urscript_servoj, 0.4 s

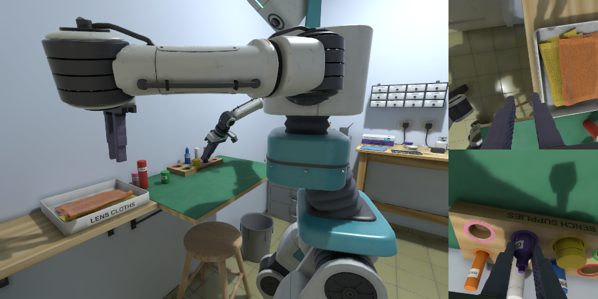R joints 93 72 -118 113 43 -54 79, 517 -402 53, 55 -17 -82, 29 96 0, 27. L joints 86 38 -71 91 85 -103 -57, 514 193 202, 7 -2 -100, 94 -32 7, 25. Torso joints 326. Base. Camera 71 628 336, 31 -93 -21, -95 -31 -1
servoj([1.6282, 1.2574, -2.0641, 1.9785, 0.7441, -0.9456, 1.3856]) # right
rq_move(201) # right
servoj([1.4984, 0.6607, -1.2460, 1.5966, 1.4798, -1.7923, -0.9905]) # left
rq_move(205) # left
set_torso([0.326])
set_base([0.000, 0.000, 0.0000])

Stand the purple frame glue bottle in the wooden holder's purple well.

rq_move(171) # right
